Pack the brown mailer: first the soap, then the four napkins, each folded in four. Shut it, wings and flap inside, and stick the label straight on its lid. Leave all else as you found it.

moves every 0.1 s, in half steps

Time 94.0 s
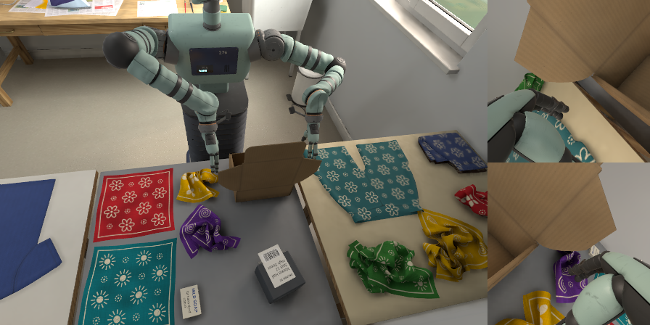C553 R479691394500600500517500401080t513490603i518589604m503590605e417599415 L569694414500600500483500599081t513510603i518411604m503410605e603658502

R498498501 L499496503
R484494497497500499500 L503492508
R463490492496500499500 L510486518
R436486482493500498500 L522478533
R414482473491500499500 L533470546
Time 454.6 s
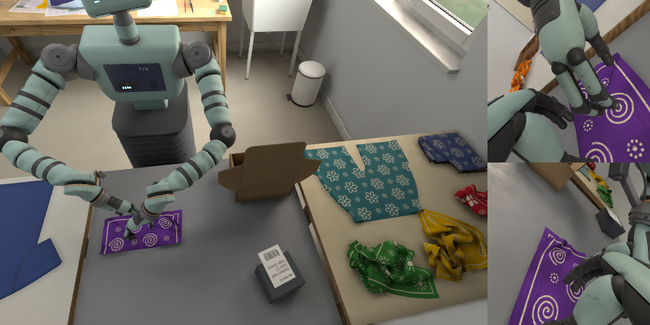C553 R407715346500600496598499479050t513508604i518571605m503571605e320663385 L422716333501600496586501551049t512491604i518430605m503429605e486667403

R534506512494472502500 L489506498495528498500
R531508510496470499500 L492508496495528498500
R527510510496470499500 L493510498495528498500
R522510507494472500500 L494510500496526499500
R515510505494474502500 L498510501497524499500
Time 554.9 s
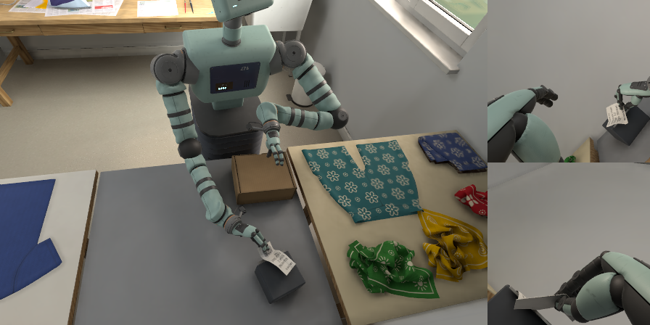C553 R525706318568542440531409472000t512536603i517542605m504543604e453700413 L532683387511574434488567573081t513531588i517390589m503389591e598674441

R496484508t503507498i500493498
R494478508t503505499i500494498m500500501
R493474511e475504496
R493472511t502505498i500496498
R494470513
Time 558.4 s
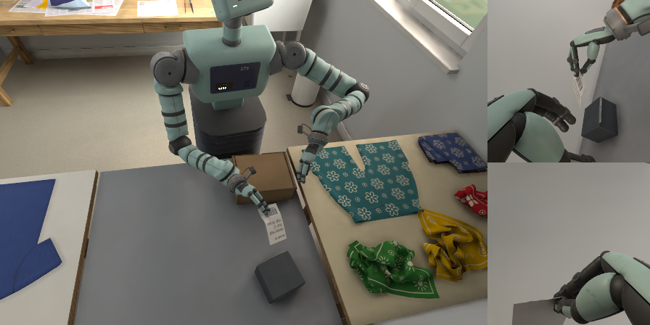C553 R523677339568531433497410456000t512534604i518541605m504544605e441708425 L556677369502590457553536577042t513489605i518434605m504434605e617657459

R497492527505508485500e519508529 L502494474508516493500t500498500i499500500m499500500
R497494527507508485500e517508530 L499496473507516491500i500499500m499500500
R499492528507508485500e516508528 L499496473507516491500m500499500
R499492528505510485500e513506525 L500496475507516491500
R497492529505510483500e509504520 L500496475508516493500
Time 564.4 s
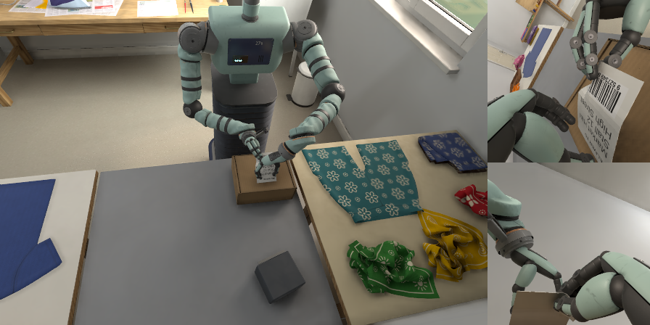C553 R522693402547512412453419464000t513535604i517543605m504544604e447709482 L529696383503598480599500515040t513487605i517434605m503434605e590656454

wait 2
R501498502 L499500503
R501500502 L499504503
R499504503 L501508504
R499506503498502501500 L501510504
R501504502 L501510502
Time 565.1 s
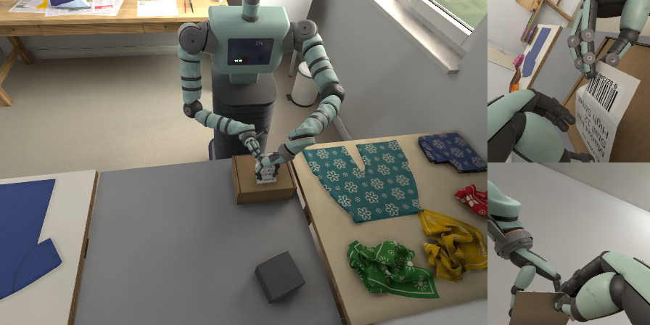C553 R522694402547512412453419464000t513535604i517543605m504544604e447709482 L529698383503598480599500515040t513487605i517434605m503434605e590657454

R501502504 L499510503
R499504503 L499508503
R499504503 L499508503
R499504503 L499508503
R501504502 L501508502
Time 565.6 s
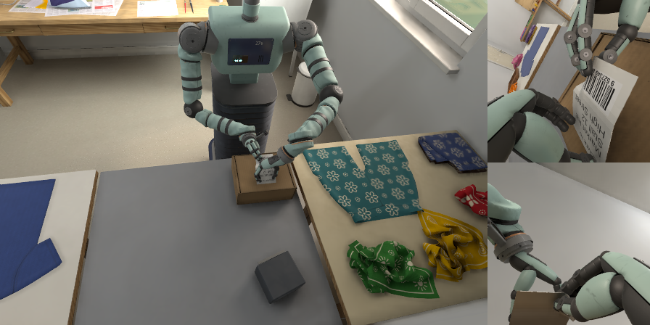C553 R522696402546511412453419465000t513535604i517543605m504544604e447709482 L529702383503598480599500515040t513487605i517434605m503434605e590659455

R500502500 L501506502
R498502501 L499506503
R498502501500502500500 L499504503
R500502500 L501504502
R500502500 L501504504
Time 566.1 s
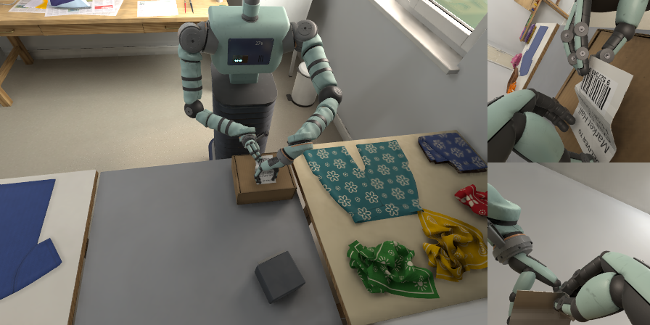C553 R522697402545511412453419465000t513535604i517543605m504544604e448709482 L529704383503598480599500515040t513487605i517434605m503434605e589660455

R501502502 L499504504
R499500503 L499504503
hold
R500498500t502504499m499501500 L501502502499500498500
Li501500500
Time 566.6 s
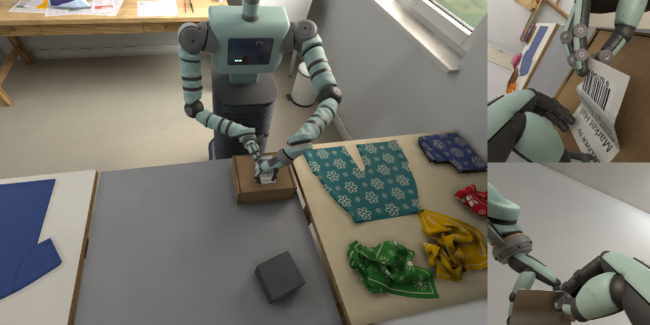C553 R522698402545511412453419465000t513535604i517543605m504544604e448709482 L529705383503598480599501515040t513487605i517435605m503434605e589661455

hold
R499498503
Rt501503499i500497499
Rt500501500i500499500
Rt500499500i500501500
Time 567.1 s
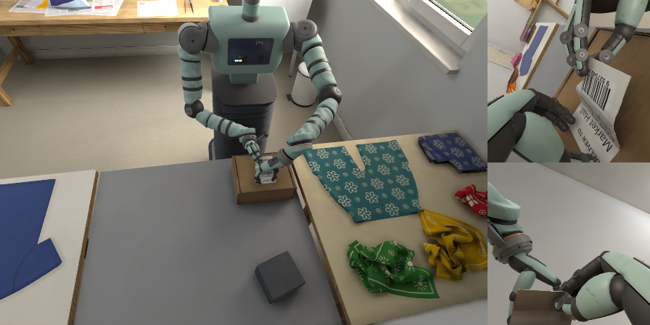C553 R522698402545511412453419465000t513536604i518544606m503545604e448709482 L529705383503598479599501515040t513487605i518434605m503434605e589661455

Rt500498500i500501500m500501500
Rt500497500i500502500m500503500 Li500500501
Rt500497500i500503500m500504500
Rt501493500i500507500m500506500
Rt501488500i500510499m500509500
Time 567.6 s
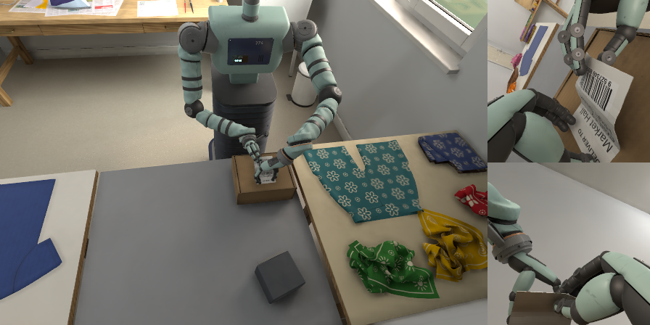C553 R522698402545511412453419465002t512533604i518547606m503549604e448709482 L529705383503598479599501515040t513487605i517435606m503434605e589661455

Rt501486500i500508500m500507501 Li501500500
Rt501486501
Rt502489501i500502500 Li501499500
Rt503492501 L501502502
Rt504494501
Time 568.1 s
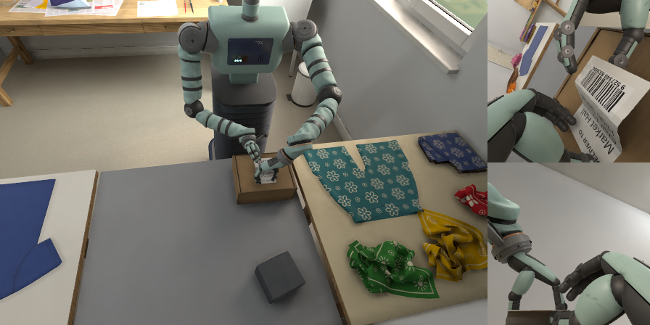C553 R522698402545511412453419465022t510520604i518555605m503555605e448709482 L529705383503598479599500515039t513487605i518436605m503434605e589660455

R503496501t504496501 Li500497500
Rt504497501
Rt504499501 Li500496500
Rt504500501
hold
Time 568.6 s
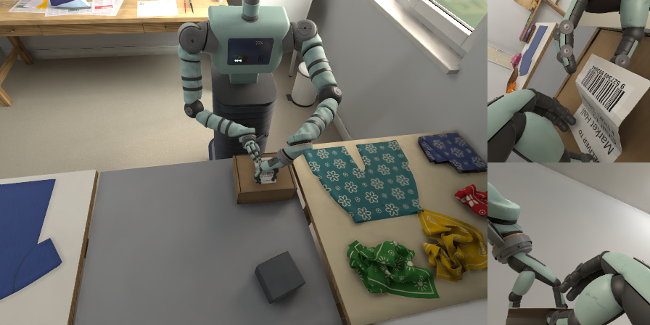C553 R522698402545511412453419465024t514518605i518555605m503555605e448709482 L529705383503598479599500515040t513487605i518436605m503434605e589660455

R498498507t500504500 Li500496501
R496496514t498504499 Li500496501
R495496523
R493496528
R491496529t499501500
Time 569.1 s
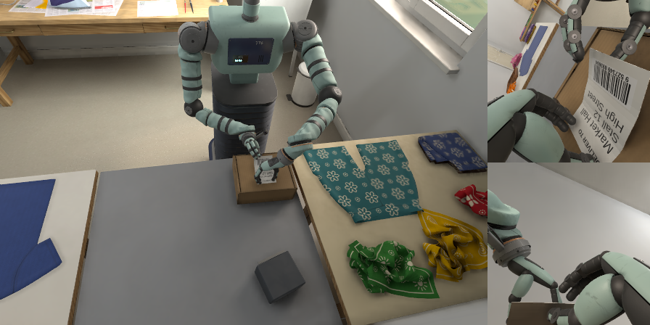C553 R522698406545511412453419465020t513522604i518555605m503555605e447710485 L529705383503598479599500515040t513487605i518435605m503434605e589660455

R493494530
R493496530 Li500495500
R493496530
R493496530
R493496528e487502511
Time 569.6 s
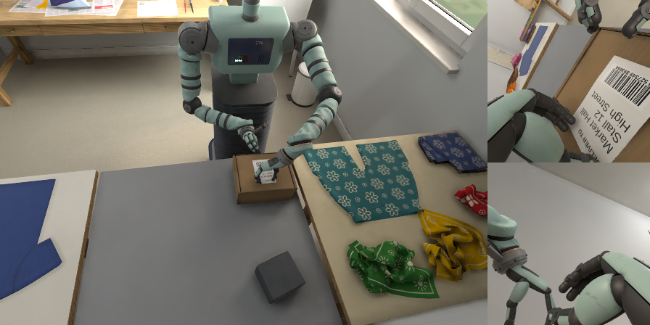C553 R520697414545512412453419465020t513523604i518555605m503555605e444712492 L529705383503598479599500515040t513487605i518434605m503434605e589660455

R493496524e489500506
R497496516e494502508
R499498509
hold
R498496501
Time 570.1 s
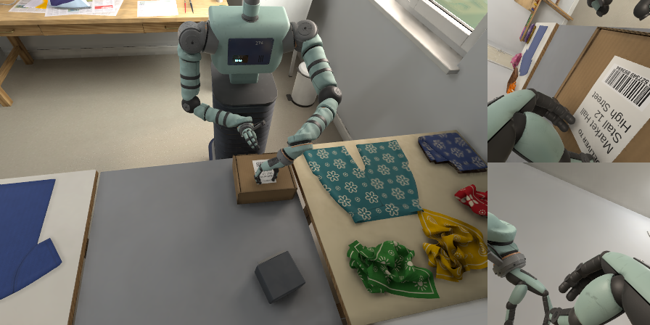C553 R519697418545511412453419465020t513523604i518555605m503555605e443712494 L529705383503598479599500515041t513487605i518434605m503434605e589661455

Li500497501
R496496501t500497500i500503500m500503500 L499500503t499497500i500501501m500503500
R490490501t500491500i500509500m500509500 L499492503t499491500i500508500m500508500
R484482502t500486500i500514500m501514500 L499486504t500488500i500513500m500512500
R473472501t500483500i500517500m501517500 L504484511t500496499i500504499m500501500
R465464502t500482500i500518500m500518500 L510488518t501485496i500511497m500505498
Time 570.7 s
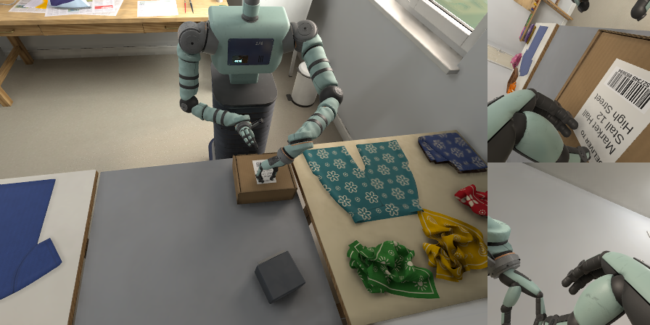C553 R517695417545512412453419465039t513513605i518566605m503566605e439712494 L529703384503598480599500515024t513479605i518442606m503443605e591660455

R459468504500498500500t500482500i500518500m500518500 L512494521t500497500i500504500m500504500
R456474503500496500500t500484499m500516500 L512500521m500504500
R456478501498494501500i500509498 L505506513t500502502m500503501
R456478501498492501500 L501510504t501489497i500508498m500504499
R453480499499490498500 L499510503t500499500i500501500m500501500
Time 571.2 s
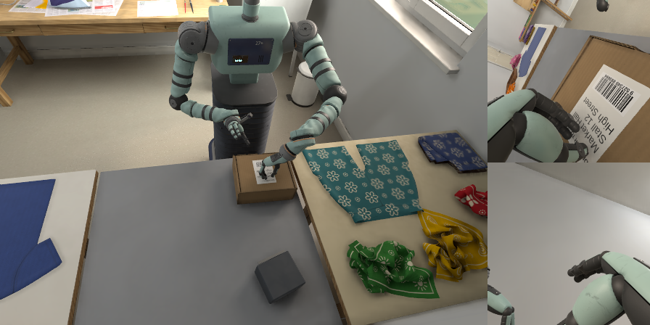C553 R505688417549512414455419463080t512491604i518587605m504589606e426709495 L532704388503598479599500515015t513474605i517447606m503446605e595661457

R451482500499490498500 L499506503t500501500i500499500
R452482502498490501500i500503499 L501502502
R451482500500492500500e437464488 L501502502i500495501
R451484500500492500500e437460490 Li501494501
R449486499500490500500e437458495 L499500503
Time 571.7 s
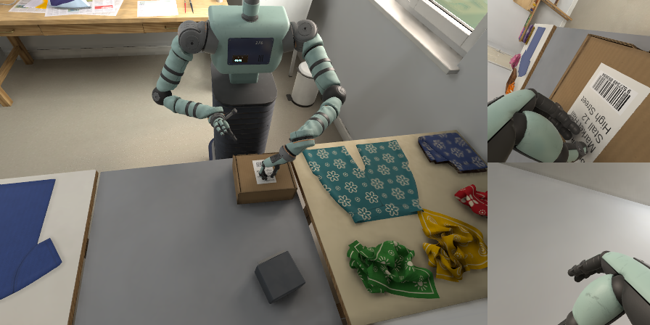C553 R491683417558512419459419459080t512490603i518588605m504590606e408700493 L532705388503598479599500515011t513473604i517451604m503447605e595661458

R447488500499490498500e438456498 L499492503t500502500i501493502
R447490500499492498500 L496486501
R446490502498492501500 L476486498t500501500i500498501
R448492501498490501500 L459494497i500502499
R456494501500492500500 L468500499
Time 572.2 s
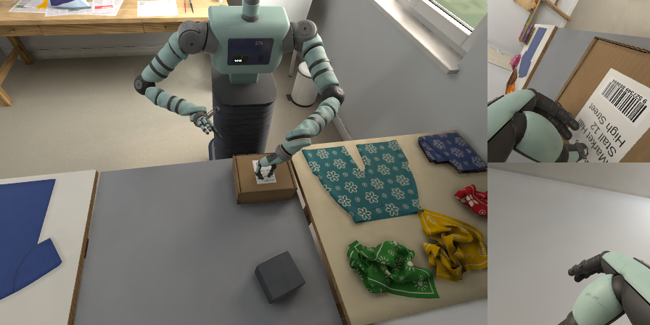C553 R476681417565511425463419455080t512490603i518588605m504590606e392686493 L527704387503598480599500515016t513474604i518445606m503447605e591661456

R468496500500496500500 L489504500
R485496501 L501506502i500501500
L505506502
R503496503500500500500
hold
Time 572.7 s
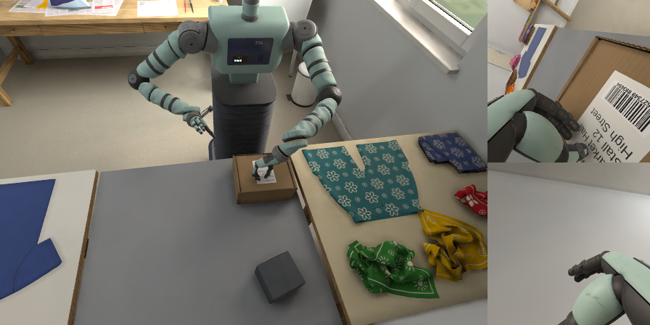C553 R472681417567511426464419454080t512490603i518588605m504590606e388682494 L525705387503598479599500515015t513475604i518446605m503447605e590661455

L503502501
L503500501i499501500
L503492501
L503486508
R501498502 L497486535
L493492558
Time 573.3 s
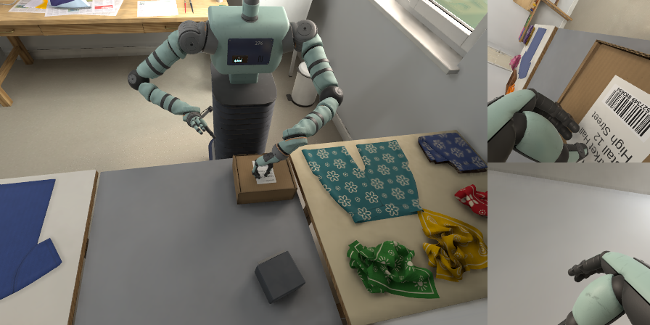C553 R472681417567512427464419454080t512490603i518588605m504590606e388682494 L525704388503598479599500515015t513475604i517447605m503447605e592661456

R501496504 L496500544i501500500
L500508519
L501510504
L500508500
hold
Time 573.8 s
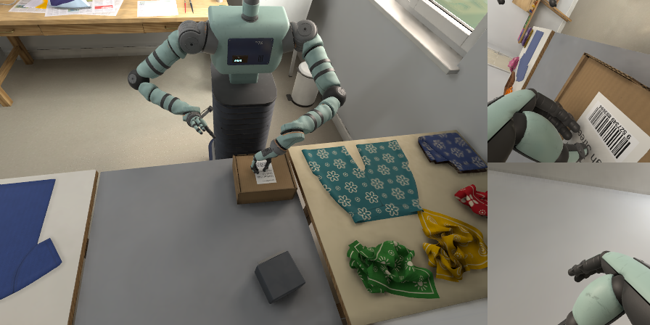C553 R472681417567512426464419454080t512490603i518588605m504590606e388682494 L524706395503598479599500515014t513475604i518448605m503447605e595663458

hold
L503500501
Li500498501
L503490503
L505482502
L525484504
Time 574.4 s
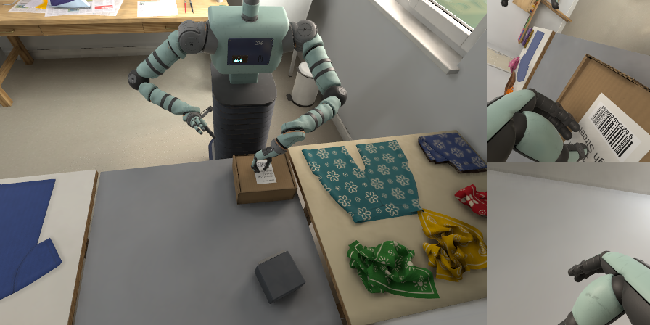C553 R472681417567512426464419454080t512490603i518588605m504590606e388682494 L525704395503598480599500515015t513475604i518447606m503447605e596662458

L543492508i500500499
L532502508e523496511
L513506506i500501500
L503508501
L500508500
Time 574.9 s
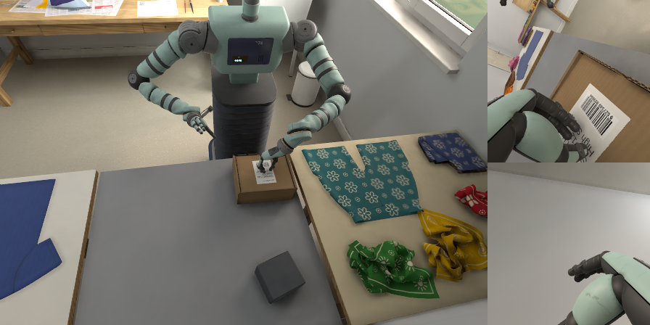C553 R472681417567512426464419454080t512490603i518588605m504590606e388682494 L530705396503598479599500515015t513475604i518447605m503447605e600662460

L499504503
L501502504
Li500499500
hold
hold
Li500499500
Li500498500
R503498501
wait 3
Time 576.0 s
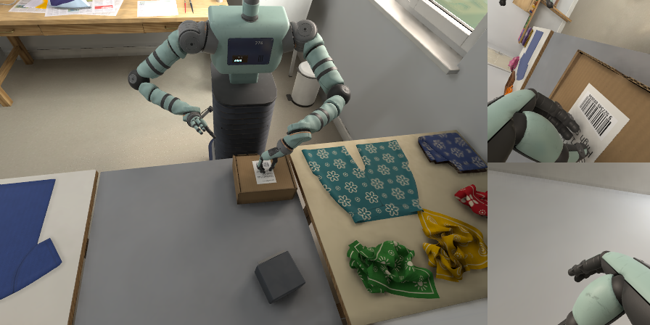C553 R472681417567511426464419454080t512490603i518588605m504590606e388682494 L530706396503598479599500515015t513475604i517447605m503447605e600662460

L501490502i501499501
L505482502499500498500
L526482502501498491500
L545488501503496484500i500501500
L535498503502498487500
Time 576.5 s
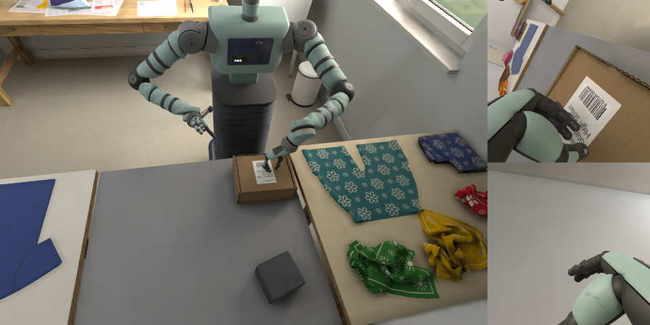C553 R472681417567511426464419454080t512490603i518588605m504590606e388682494 L536703396511598481598492517015t513475604i518447606m503447605e603659460

L512506504
L503510501
L501508502
L501504502
hold
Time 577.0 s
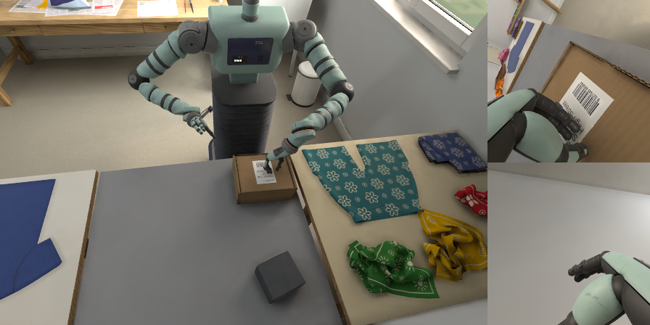C553 R472681417567511426464419454080t512490603i518588605m504590606e388682494 L537705396512597481598491516014t513475604i518448605m503447605e603659461

hold
L501500502i500499500
L501490502
L501482508
L496484537
R501496504 L492494562
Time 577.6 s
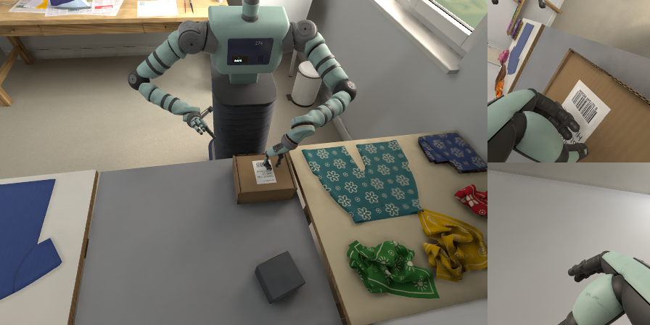C553 R472681416567512427464419454080t512490603i518588605m504590606e388682494 L536703401512597481598491516015t513475604i518447605m503447605e605658462

L496502548
L500508519
L501512504
L500510500
hold
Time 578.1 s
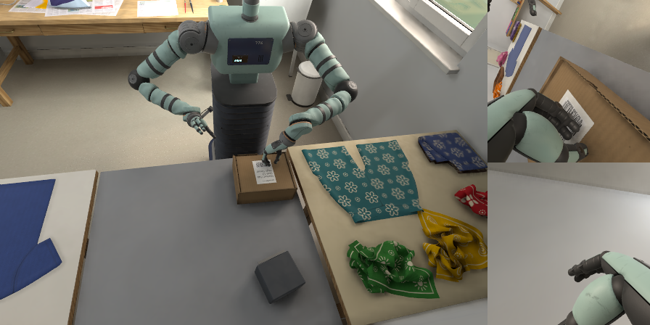C553 R472681417567512426464419454080t512490603i518588605m504590606e388682494 L536706405512597481598491516015t513475604i518448605m503447605e607660464

L501500502
hold
hold
L501490502
L499480503i500499501
L478482499
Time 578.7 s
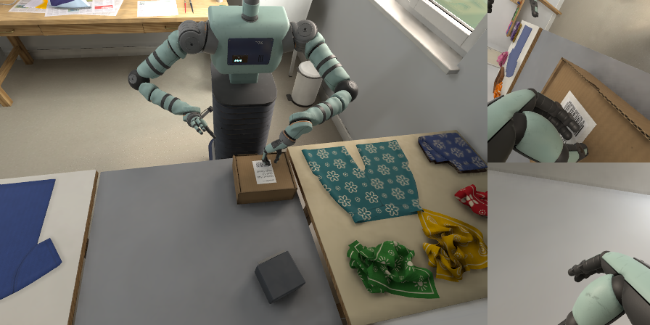C553 R472681417567512426464419454080t512490603i518588605m504590606e388682494 L535704405512597481598491516015t513475604i518447605m503447605e607659463

L459492497
L468502499
L489508500
L501510502
L503508501
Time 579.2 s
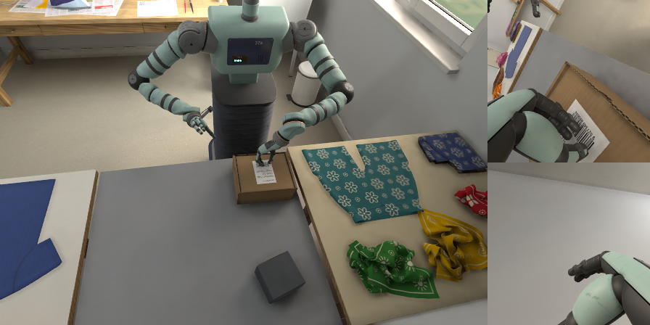C553 R472681417567511426464419454080t512490603i518588605m504590606e388682494 L529705404512597481598491516015t513475604i518447606m503447605e603660461

hold
Li500500499
L503502501
L503500501
L503490503
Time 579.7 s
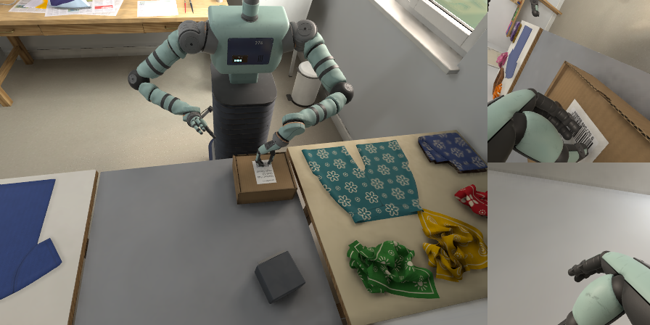C553 R472681417567511426464419454080t512490603i518588605m504590606e388682494 L529706404512597481598491516015t513475604i518447605m503447605e603660461

L499480503
L477482500
L459492497
L470502498
L489508500
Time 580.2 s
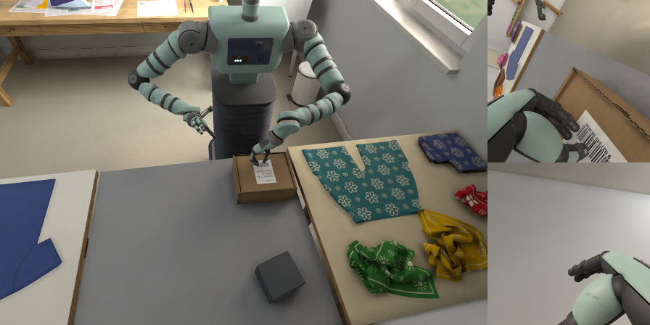C553 R472681417567511426464419454080t512490603i518588605m504590606e388682494 L523704403512597481598491516015t513475604i518447605m503447605e598659458

L501510502
L503508503
hold
L501500502
Li500500501
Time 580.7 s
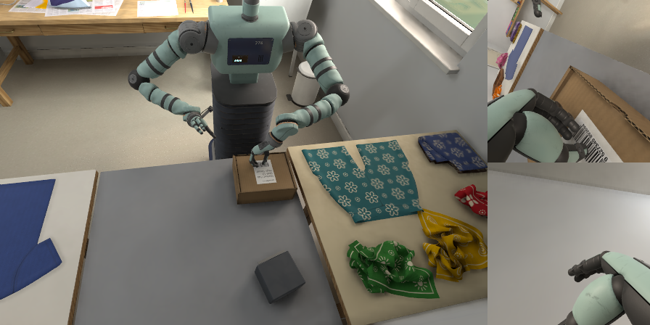C553 R472681417567511426464419454080t512490603i518588605m504590606e388682494 L523706403512597481598491516015t513475604i518448605m503447605e598660458

hold
hold
hold
L503488503t500503500i500494501m500497500
L503472503t500509500i500487500m500491500
L505454502t500514500i500484500m500486500
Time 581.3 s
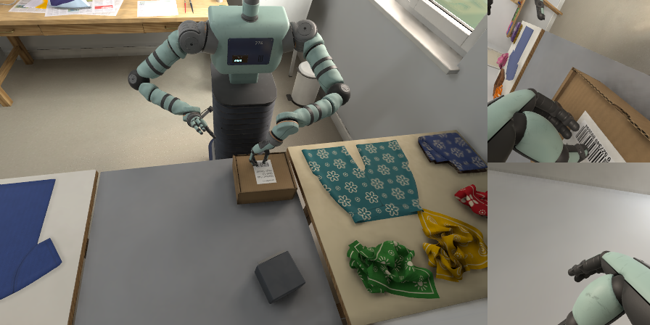C553 R472681417567512426464419454080t512490603i518588605m504590606e388682494 L523704403512597481598491516017t513476604i518446606m503446605e598659458

L507442502t500517500i500483499m500483500
L508444504500498500500t500518500i500483500m500482500
L510448505500496500500t500519500i500483500m500482500
L515452505500494500500t500518499i500484499m500482500
L521454505500492500500t500513499m500487500
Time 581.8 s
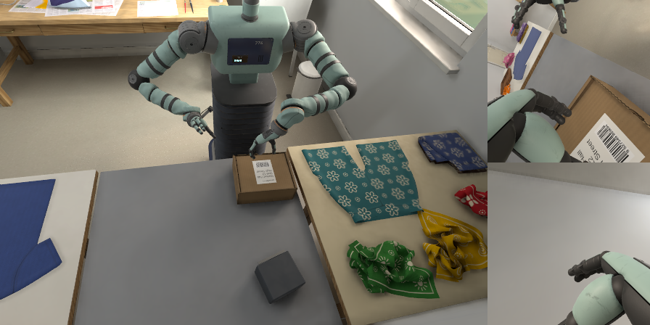C553 R472681417567511426464419454080t512490603i518588605m504590606e388682494 L526689404513597481598491519074t513504605i518416606m503418606e602650457

L525456506501492502500i500495499
L530458507500492500500
L535458509500490500500i500499500
L537458510500490500500
L544462510500492500500
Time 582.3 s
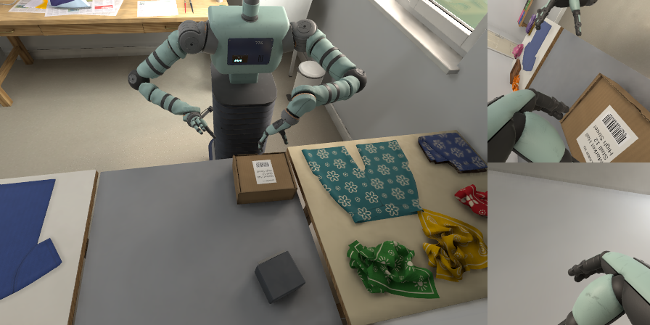C553 R472681417567511427464419454080t512490603i518588605m504590606e388682494 L534678405514597482596492528081t513510603i518411604m503410605e609643460

L549464513500492500500
L553466513500492500500
L556468514502492499500
L560470515502492499500
L565472515500492500500
